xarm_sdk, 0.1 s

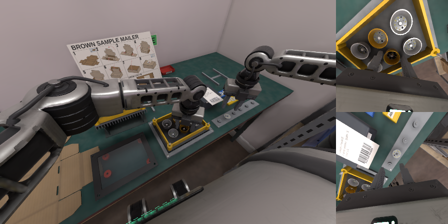R 318 -415 97, 0 0 -100, -63 -78 0, 41. L 326 -197 47, 0 1 -100, -62 -78 0, 51. Base. Head -23 50. Camera 111 -30 462, 59 -25 -77, -39 -92 0
right.set_servo_cartesian([318.4, -414.6, 97.3, 179.9, 0.1, -38.8])
right.set_gripper_position(318)
left.set_servo_cartesian([325.8, -197.1, 46.7, -179.8, 0.4, -38.4])
left.set_gripper_position(397)
base.move(0.0, 0.0, 0.0)
head.move(-22.7, 49.9)

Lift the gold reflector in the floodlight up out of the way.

left.set_servo_cartesian([326.4, -197.3, 47.3, -180.1, 0.3, -38.4])
base.move(-0.1, 0.0, 0.0)
